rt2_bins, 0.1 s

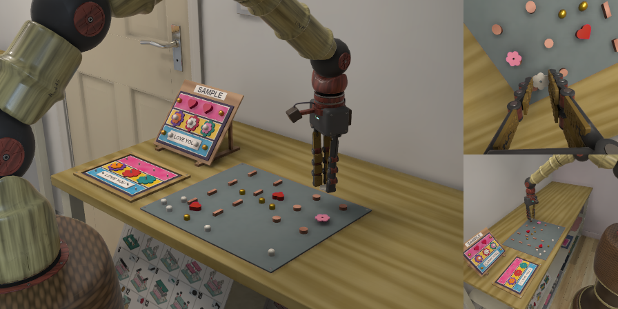R 708 263 71, 0 1 -100, 0 100 1, 27. Base. Camera 82 -966 716, 29 87 -39, 95 -33 -3

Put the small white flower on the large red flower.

0 114 142 130 128 127 128 205 128 128 128
